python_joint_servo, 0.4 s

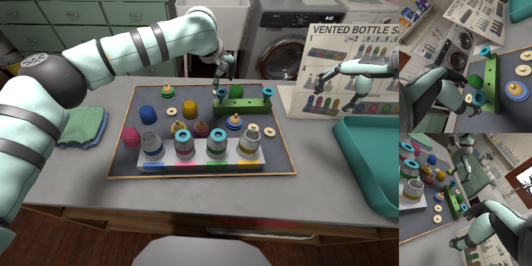R joints 69 97 -46 119 118 -67 27, 470 -283 215, 0 0 -100, 82 57 0, 56, tips 13 5 104, 17 74 105, 3 74 106. L joints 94 31 -68 74 93 -71 45, 608 -41 147, 0 0 -100, -77 64 0, 54, tips 13 -6 105, 18 -73 105, 3 -73 105. Torso joints 218. Base. Head 3 45. Camera 154 3 492, 59 4 -81, 6 -100 -1
right.servo_j([1.199, 1.690, -0.802, 2.073, 2.068, -1.175, 0.476])
right.gripper.move(0.056)
right.move_thumb(0.013, 0.005, 0.104)
right.move_index(0.017, 0.074, 0.105)
right.move_middle(0.003, 0.074, 0.106)
left.servo_j([1.641, 0.545, -1.181, 1.295, 1.616, -1.236, 0.783])
left.gripper.move(0.054)
left.move_thumb(0.013, -0.006, 0.105)
left.move_index(0.018, -0.073, 0.105)
left.move_middle(0.003, -0.073, 0.105)
torso.move(0.218)
base.move(0.000, 0.000, 0.000)
head.move(0.060, 0.785)

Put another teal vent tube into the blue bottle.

right.move_index(0.018, 0.073, 0.106)
right.move_middle(0.003, 0.073, 0.106)
left.servo_j([1.587, 0.525, -1.196, 1.287, 1.549, -1.182, 0.770])
left.move_thumb(0.012, -0.006, 0.105)
